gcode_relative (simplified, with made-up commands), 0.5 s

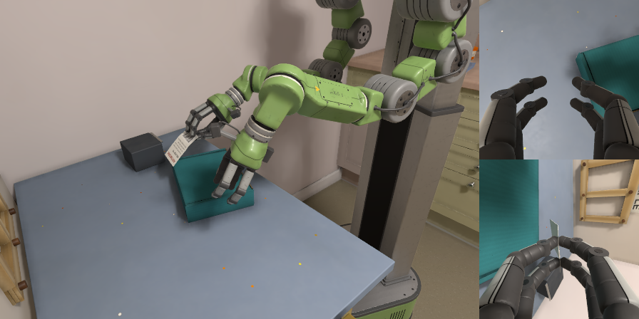R 611 -31 159, 85 21 -48, 46 12 88, 0, tips 19 -7 146, 18 5 146, -18 7 146, -18 -5 146. L 576 257 145, 49 -12 -86, -25 -97 0, 36, tips 19 26 147, 18 -26 147, -18 -26 147, -18 26 147. Base. Camera 658 809 544, -18 -84 -51, -97 25 -6

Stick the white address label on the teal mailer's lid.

T1 G91 G1 X-52.5 Y62.4 Z-6.3 A0.7 B-2.0 C-7.9 S0.0
T2 G91 G1 X0.1 Y0.3 Z-0.2 A0.0 B0.0 C0.0 S35.8
